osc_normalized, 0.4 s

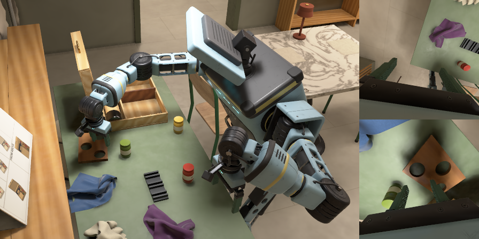R 621 -229 77, -13 -13 -98, 64 -77 1, 56. L 400 381 284, 0 0 -100, 0 -100 0, 110. Base. Camera 888 1020 1192, -35 -70 -62, -90 43 3

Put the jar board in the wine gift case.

[-0.019, -0.056, 0.011, 0.090, -0.140, -0.363, -0.24, 0.000, 0.000, 0.000, 0.000, 0.000, 0.000, -1.00, 0.000, 0.000, 0.000]
